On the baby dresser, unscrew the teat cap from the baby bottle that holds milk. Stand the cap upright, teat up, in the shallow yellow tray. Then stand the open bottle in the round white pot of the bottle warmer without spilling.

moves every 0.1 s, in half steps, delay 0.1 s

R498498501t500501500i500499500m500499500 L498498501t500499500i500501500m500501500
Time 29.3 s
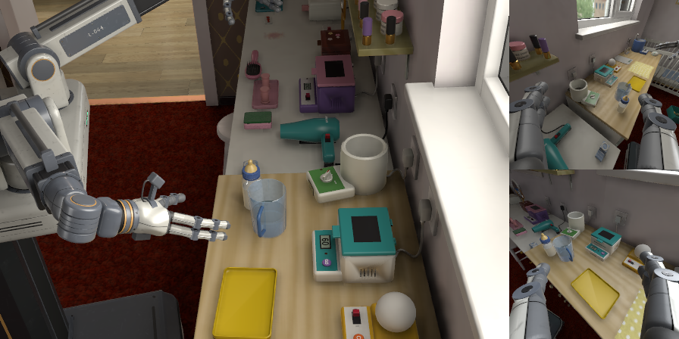C536 R459692477573546551560491421126t500425646i512574647m488574647e401666468 L488665650550537422416499446126t500575645i512426647m488426647e437647684

R502498504501500502500t500509500i500491500m500491500 L497500499t500491500i500509500m500509500
R506498508502502504500t500512500i500488500m500488500 L498504495t500488500i500512500m500512500
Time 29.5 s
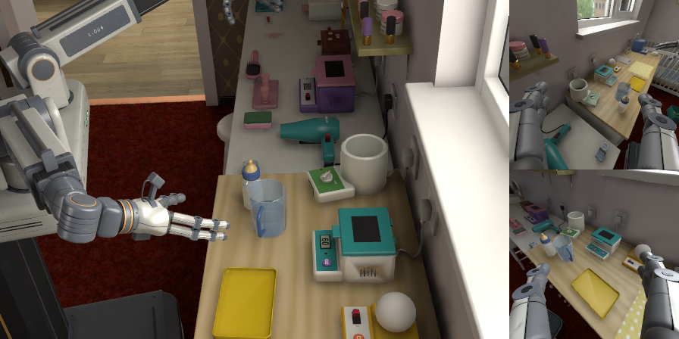C536 R459692477573547551560492421125t500428646i512571647m488571647e402666468 L488665650550537422416499446126t500572646i512429647m488429647e437647684

R516500515501504508500t500511499i500489499m500489499 L494512487499500498500t500489500i500511500m500511500
R527502525502506514500t500508499i500490499m500490499 L491520480t500492500i500511500m500511500
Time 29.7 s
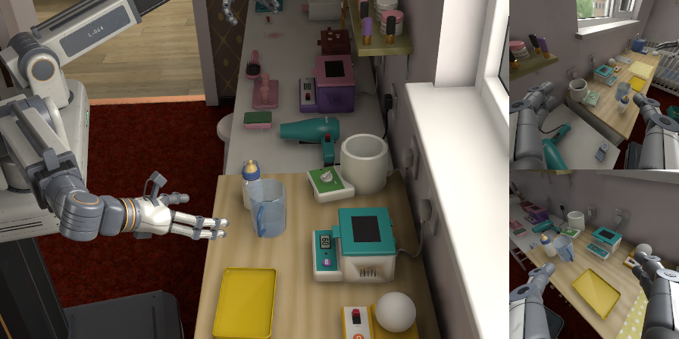C536 R460692478572547550560493420111t500435646i512563647m488563647e402666468 L488666649550537422416499446111t500565646i512436647m488436647e437648683

R536504536503508521500t500506500i500489500m500489500 L489530472497500499500t500493500i500511500m500511500
R544506548505512526500t500506500i500488500m500488500 L489538466497500499500t500494500i500511500m500511500
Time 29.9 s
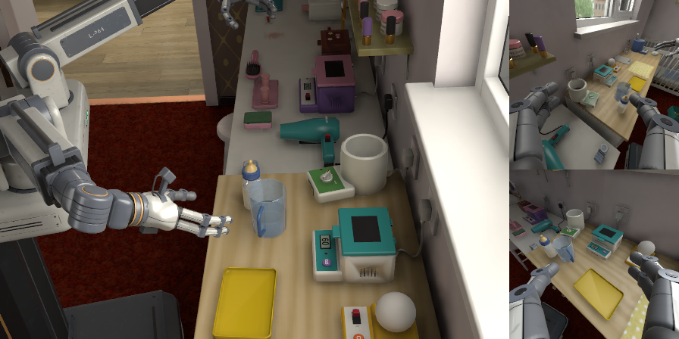C536 R464692482570553549558499418098t500441645i512556646m488556646e407664473 L487669646551536422416500446098t500559646i512444647m488444647e435652680

R550508556505516531500t500506500i500488500m500488500 L485548458497500497500t500494500i500504500m500504500
R550510563506518532500t500507500i500489500m500489500 L482558451497498497500t500494500i500504500m500504500
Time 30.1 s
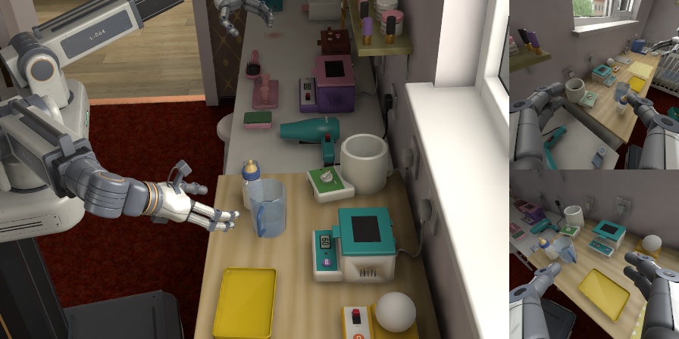C536 R468693486567557547554505416089t500444646i512550647m488550647e409663475 L486673643551535421416500446090t500556646i512449647m488449647e435654679

R548512566506518532500t500508500i500495500m500495500 L480564446497498497500t500493500i500504500m500504500
R546514567504520533500t500509500i500496500m500496500 L480566446497500497500t500499500
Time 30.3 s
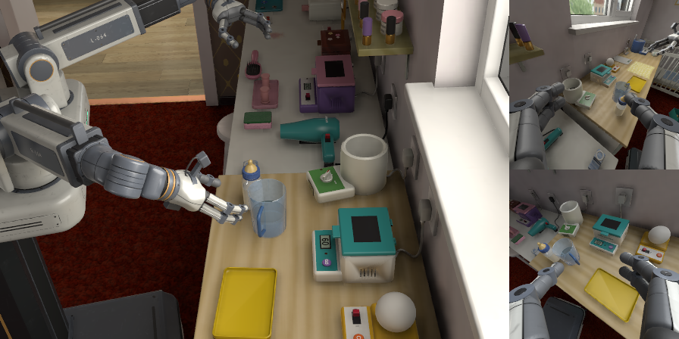C536 R474695495562566543546514412077t500449646i512543647m488543647e418660485 L484681636552533421417500445084t500552646i512451647m488451647e430663672

R541514567504522533500t500509500 L481568445495500498500t500489500i500513499m500513499
R536516569503522531500t500501500i500495500m500495500 L482570447495500498500t500498500i500501500m500501500
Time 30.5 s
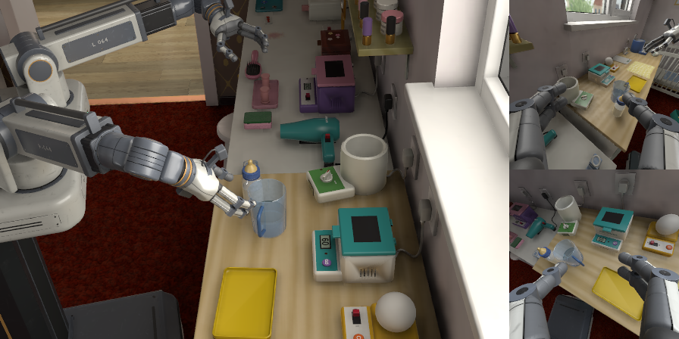C536 R479697502557572539537520409070t500454646i512542647m488542647e424658492 L482688630552531421417499445077t500549646i512455647m488455647e428670667

R530518572501522532500t500510499i500488499m500488499 L481570445497500497500t500495500i500503500m500503500
R529518573501524530500t500501500i500499500m500499500 L480570447497500497500t500502499i500495500m500495500
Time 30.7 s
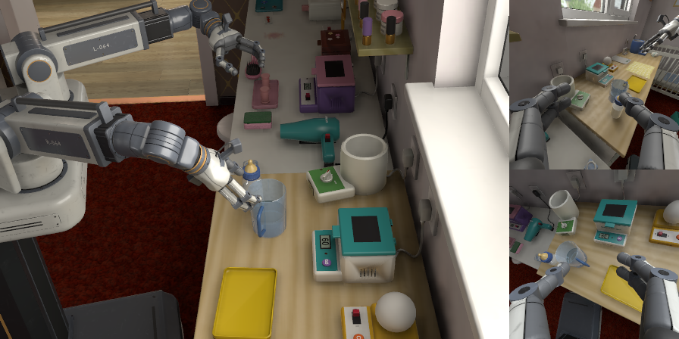C536 R482700509551578536527525407064t500456646i512537646m488537646e429657499 L481695624553529420417499445073t500547646i512456647m488456647e426676662

R525520574501526530500t500502500i500504500m500504500 L480570447497500497500
R521522574500526529500 L481572449497500497500
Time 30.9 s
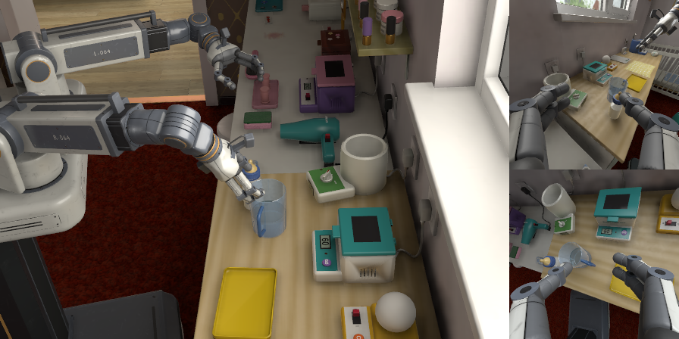C536 R485702516545583531516527405062t500458645i512538646m488538646e434657507 L479703619553527420417500445075t500547646i512455647m488455647e424683658

R515522577498526529500i500503500m500503500 L483572448497500497500t500501500
R511524578498526529500 L484572450497500497500
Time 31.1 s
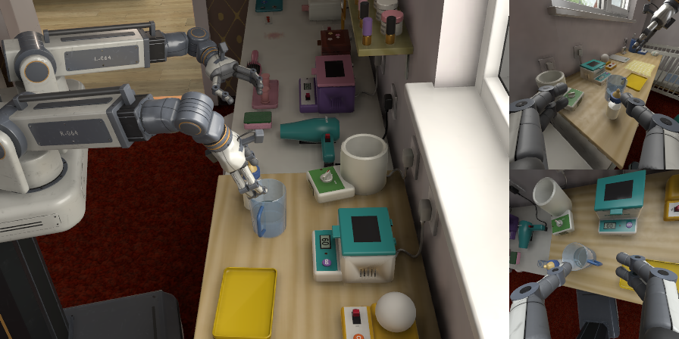C536 R486704522541587528507527404065t500458645i512540646m488540646e437656511 L478709615554526420417500445077t500548645i512454647m488454647e423687656

R507526578497528528500 L482572451497498497500
R505528579496528526500 L482574451
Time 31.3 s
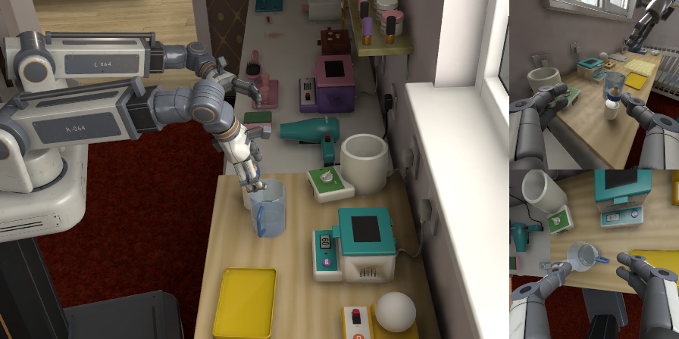C536 R487708532532592522492526404065t500458645i512541646m488541646e443657524 L476718608554523419417500444077t500548645i512453646m488453646e420697649

R500528581495528527500 L482574451497500499500
R496530583495528527500 L483574453497500497500
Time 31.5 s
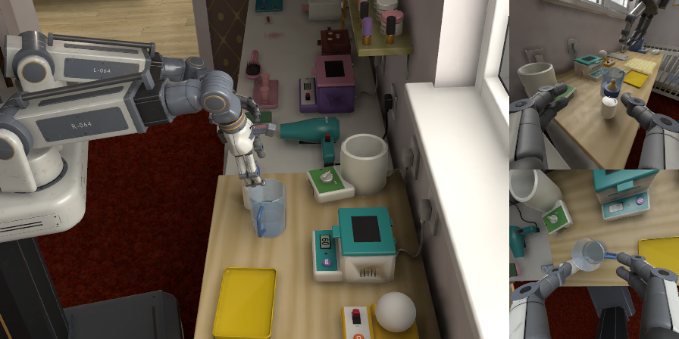C536 R487711541526595517480523405065t500458645i512541646m488541646e447658532 L474726603555522419417500444077t500548645i512453646m488453646e419703645

R492532583494530525500 L483572453497500497500
R486532585491530524500 L484572455497500497500
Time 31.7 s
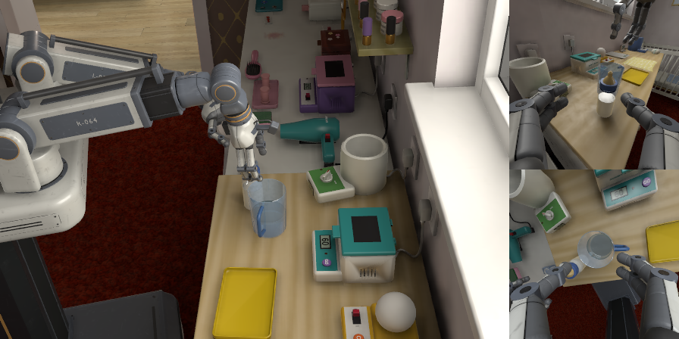C536 R487714547520597514471519406065t500458645i512541646m488541646e449659537 L473732599555521419417500444077t500548645i512453646m488453646e418707644

R483532584490528522500 L485566458
R482532581490528522500 L487560462497500499500
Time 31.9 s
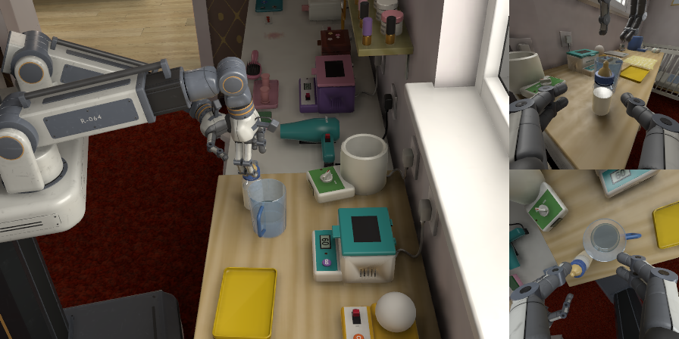C536 R485718558512599507458512410065t500458645i512541646m488541646e453661551 L472741594555519419417500444077t500548645i512453646m488453646e417717638

R481528570491524519500 L489548470
R483524558493520514500 L491538476499500498500
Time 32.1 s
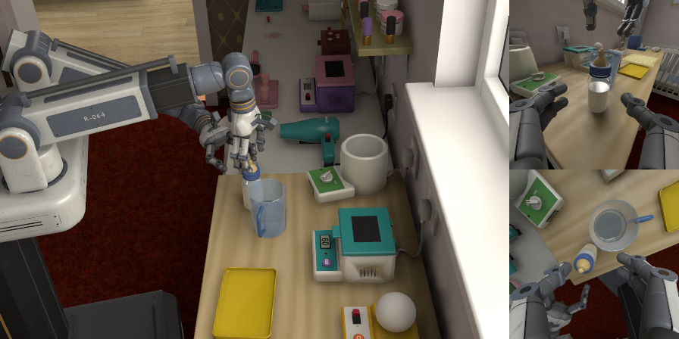C536 R483722565505600503449505414065t500458645i512541646m488541646e455664559 L471747590556518419418500443077t500548645i512453646m488453646e416722636

R486516542495514509500 L493526484
R490510526496510506500 L495516489
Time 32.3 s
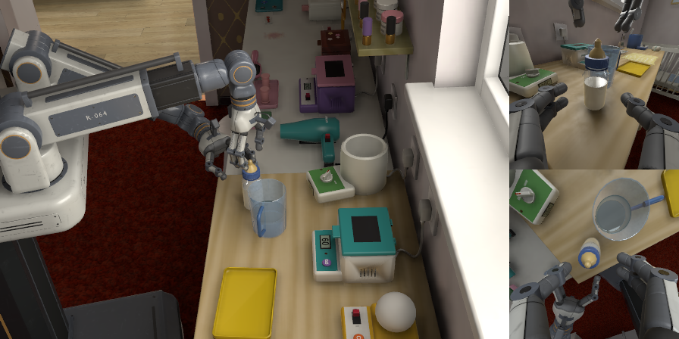C536 R482723570502600501445502417065t500458645i512541646m488541646e455665562 L470749589556518419418500443077t500548645i512453646m488453646e416723635

R493504514 L497508493
hold
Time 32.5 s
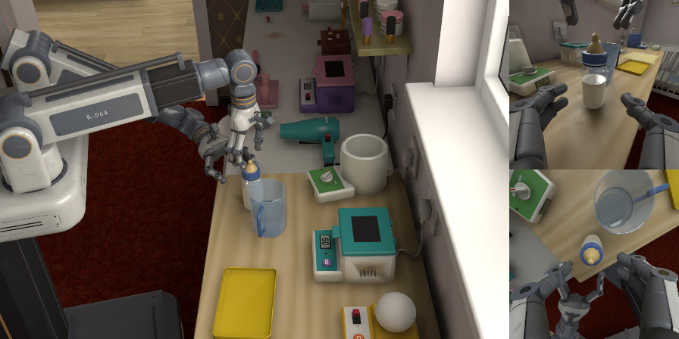C536 R481724572500600500442500418065t500458645i512541646m488541646e456666565 L470751588556518419418500443077t500548645i512453646m488453646e416725634

hold
hold
hold
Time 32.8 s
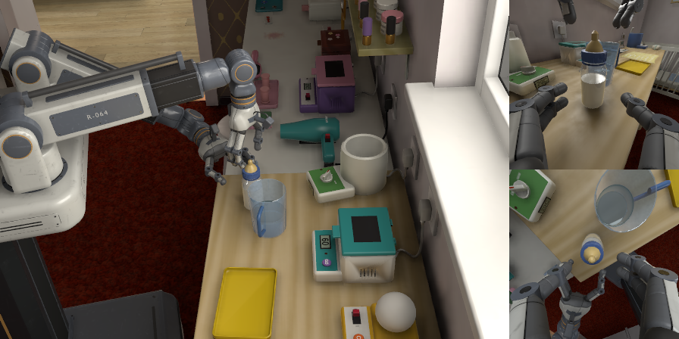C536 R481725572500600500442500418065t500458645i512541646m488541646e456666566 L470751587556518419418500443077t500548645i512453646m488453646e416726634

L498496501
R497496499 L496494502
hold
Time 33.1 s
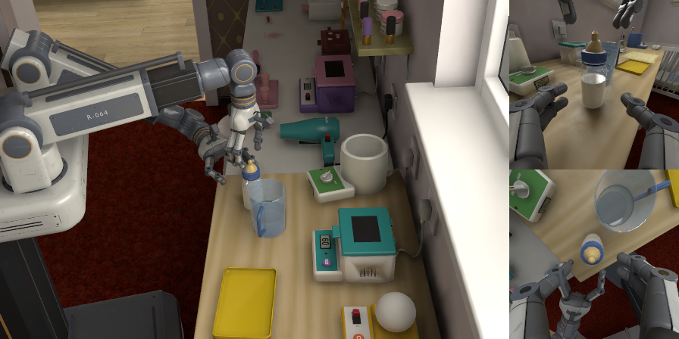C536 R481725572500600500442500418065t500458645i512541646m488541646e456666566 L470751587556518419418500443077t500548645i512453646m488453646e416725634

R497496499
hold
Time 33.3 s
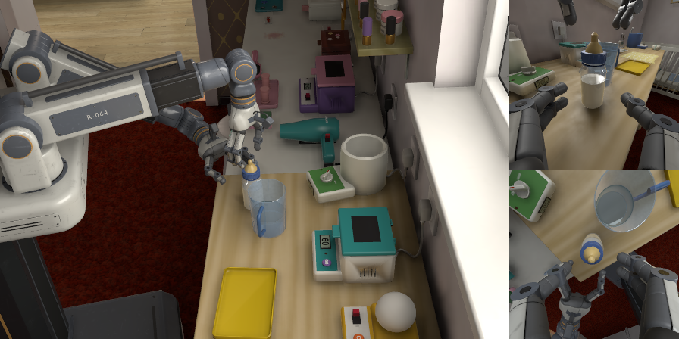C536 R480724572500600500442500418065t500458645i512541646m488541646e456666566 L470751588556518419418500443077t500548645i512453646m488453646e416725634

hold
R500504500 L504500494498500501500
R501514502 L510504484
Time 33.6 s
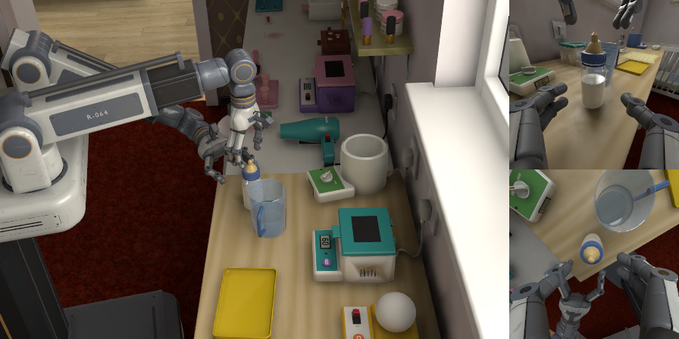C536 R480724572500600500442500418065t500458645i512541646m488541646e456666566 L470751588556518419418500443077t500548645i512453646m488453646e416725634

R503528503 L522508470
R504538505t500504500i500496500m500496500 L527510459t500495500i500504500m500504500
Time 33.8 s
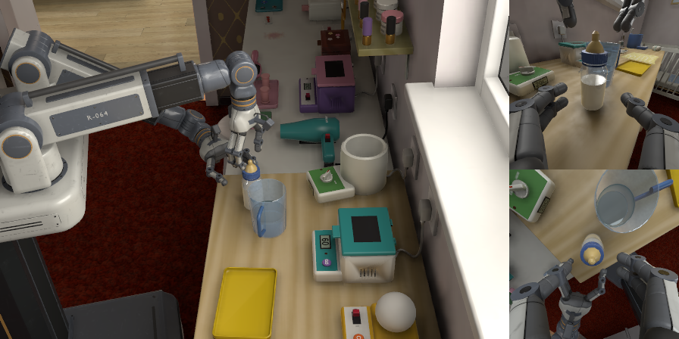C536 R481726572500600500442500418065t500458645i512541646m488541646e456667566 L471752586556517419418499443077t500548645i512453646m488453646e417726633

R503544503i500497500m500497500 L532510455i500505500m500505500
R500540500t500513498i500490499m500490499 L528508454499500498500t500495500i500505500m500505500
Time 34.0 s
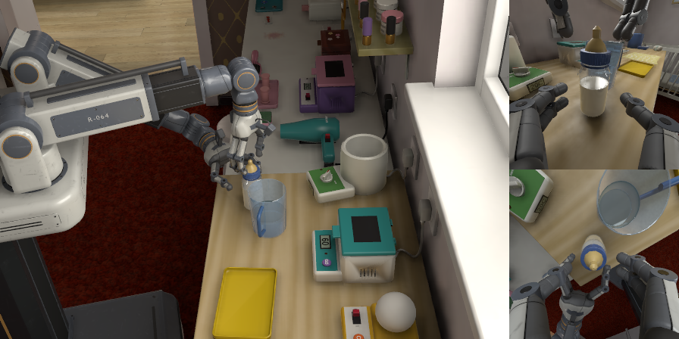C536 R482732573500600500442500418060t500461646i512538646m488538646e457672566 L476753580556518419418499443071t500545645i512456646m488456646e421728628

R499532498500500500500t500503500i500498500m500498500 L521504464t500498500i500502500m500502500
R498520501t500511498i500491499m500491499 L513502476t500490499i500508500m500508500
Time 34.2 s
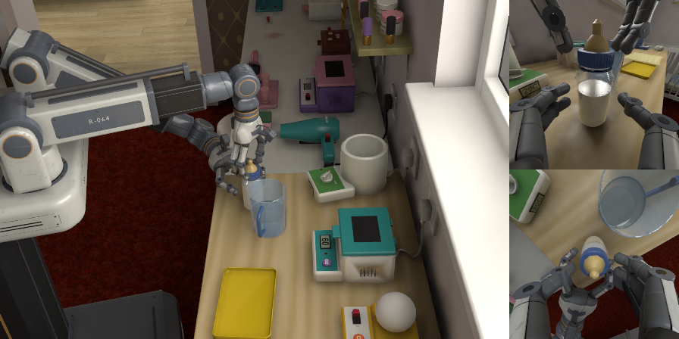C536 R482736572500600500442500418050t500467645i512534646m488534646e457675566 L478754576556517419417500444068t500543645i512458646m488458646e424729625

R498508501t500496501i500502501m500502501 Lt500497500i500502500m500502500
Lt500491499i500508499m500508499
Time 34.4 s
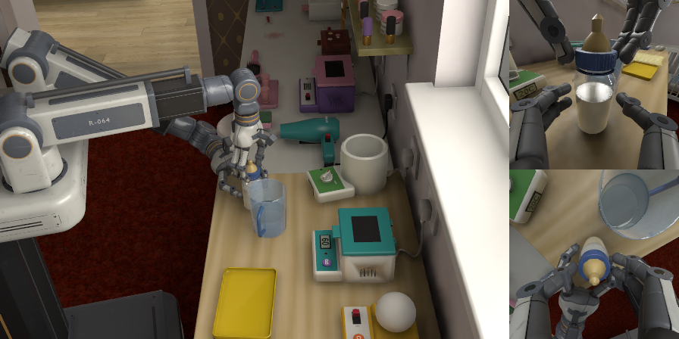C536 R482737573500600500442500418045t500469644i512532646m488532646e457676566 L479754575556517419418500443059t500538645i512462647m488462647e425730624

Rt500493501 Lt500503500i500498500m500498500
Rt500504500i500495500m500495500 Lt500495500i500505500m500505500
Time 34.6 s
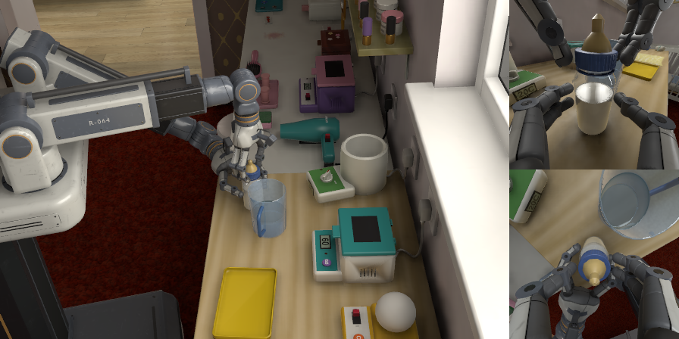C536 R482737573500600500442500418054t500464646i512535647m488535647e457676566 L479754575556517419418500443055t500536645i512464646m488464646e425729624

Rt500505500i500495500m500495500 Lt500496501i500505501m500505501
Rt500505500i500495500m500495500 Li500505500m500505500
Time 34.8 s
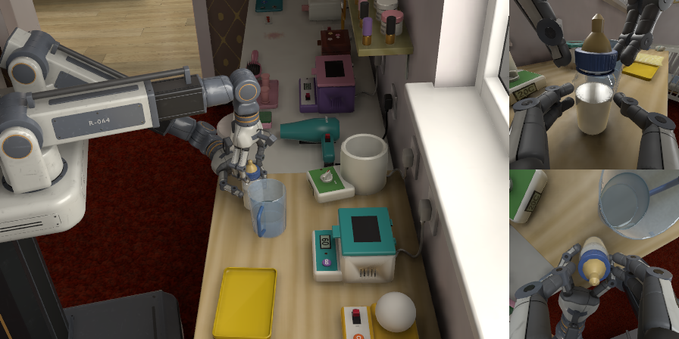C536 R482737573500600500442500418047t500467645i512532647m488532647e457676566 L479754575556517419418500443051t500534645i512466647m488466647e425729624

Rt500505500i500495500m500495500 Lt500495500i500505500m500505500
Rt500505500i500495500m500495500 Lt500494499i500504499m500504499
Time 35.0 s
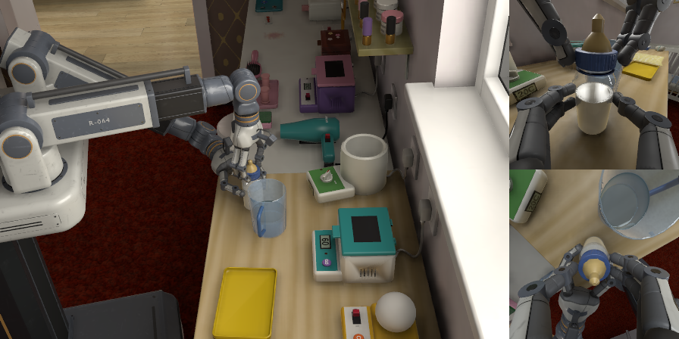C536 R482737573500600500442500418043t500469646i512530647m488530647e457676566 L479754575556517419418500443049t500533646i512467647m488467647e425729624

Rt500502500i500494500m500494500 Lt500483495i500513497m500513497
Rt500499500i500494500m500499500 Lt500472490i500521494m500521494
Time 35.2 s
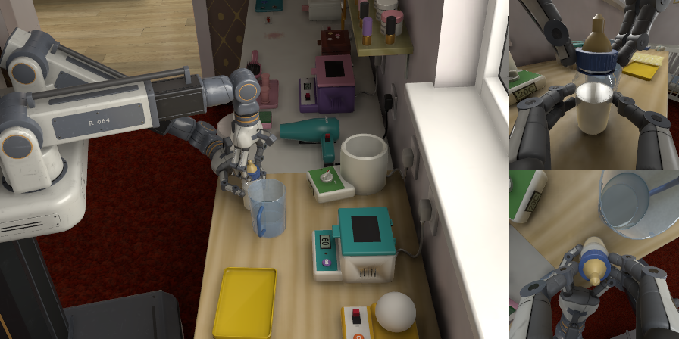C536 R482737573500600500442500418040t500471646i512528647m488528647e457676566 L479754575556517419418500443048t500533646i512467647m488467647e425729624

Rt500512497i500492498m500492498 Lt500470489i500523494m500523494
Rt500524492i500485495m500484495 Lt500470488i500525493m500524493
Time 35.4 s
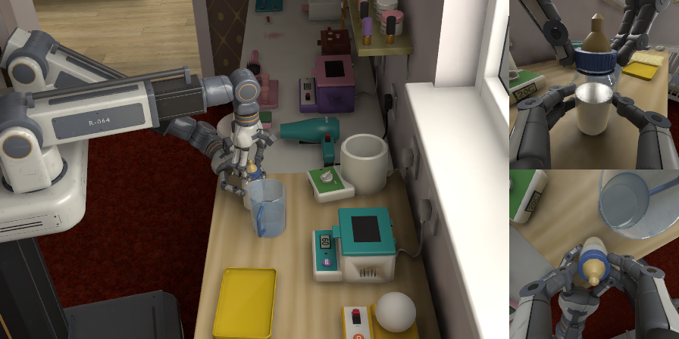C536 R482737573500600500442500418040t500469646i512526647m488527647e457676566 L479754575556517419418500443046t500531645i512468646m488468646e425729624

Rt500529489i500482493m500480493 Lt500470489
Rt500524492i500484495m500483495
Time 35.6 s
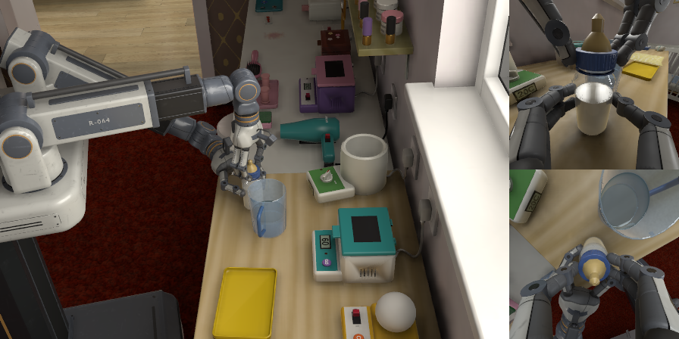C536 R482737573500600500442500418037t500472645i512525647m488527647e457676566 L479754575556517419418500443045t500531645i512468646m488468646e425729624

Rt500526490i500482494m500480494
Rt500528489i500479493m500478493
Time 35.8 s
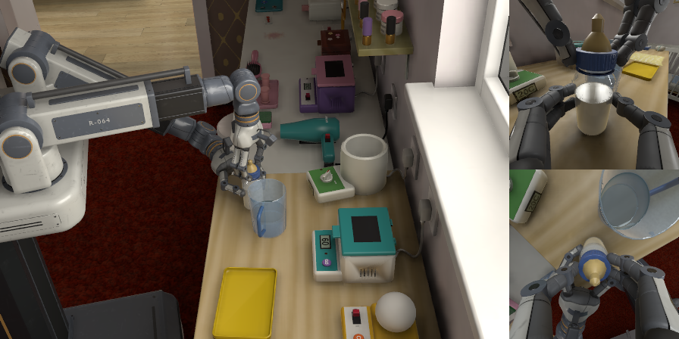C536 R482737573500600500442500418037t500472645i512525647m488527647e457676566 L479754575556517419418500443045t500531645i512468646m488468646e425729624

Rt500530487i500478492m500477492
hold
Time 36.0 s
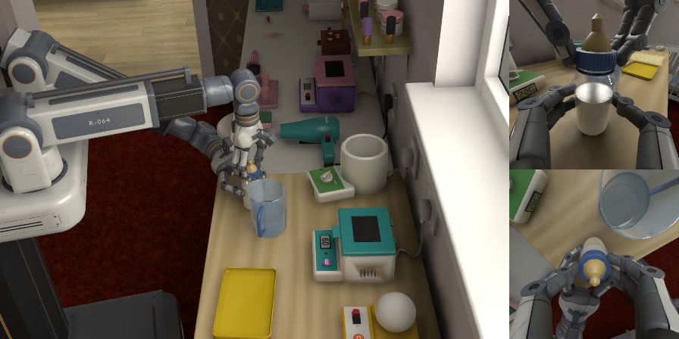C536 R482737573500600500442500418036t500472645i512525647m488526647e457676566 L479754575556517419418500443045t500531645i512468646m488468646e424729624

R498498501500488500500t500529488
R498498501500468500500
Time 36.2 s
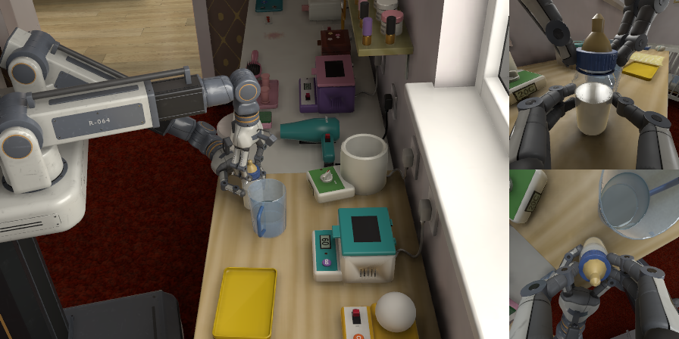C536 R482737573500600500442500418036t500473645i512525647m488527647e457676566 L479754575556517419418500443045t500531645i512468646m488468646e424729624

R498496501500440500500
R498496501500412500500
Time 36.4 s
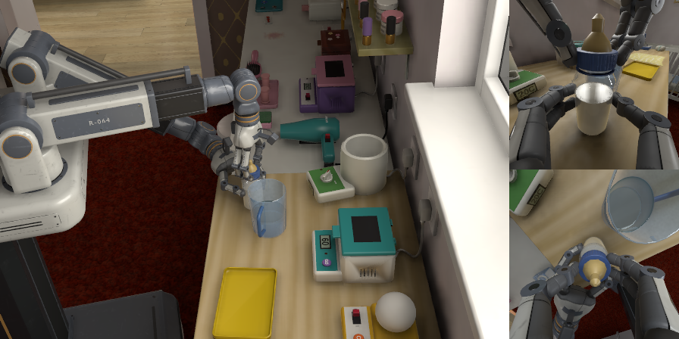C536 R482737573500600500454500411036t500473645i512525647m488526647e457676566 L479754575556517419418500443045t500531645i512468646m488468646e424729624

R498496501502394499500
R498496501503390501500t500527490i500480493m500479493
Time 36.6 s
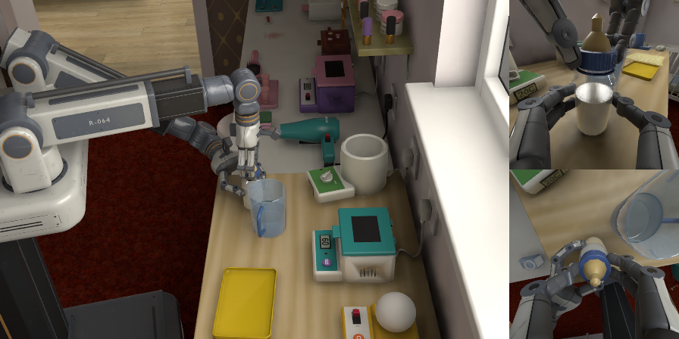C536 R482737573500600500496500400036t500473645i512525646m488527647e457676567 L479754575556517419418500443045t500531645i512468646m488468646e424729624

R498496501503390501500t500522493i500484495m500483495
R498496501502388499500t500525491i500481494m500480494
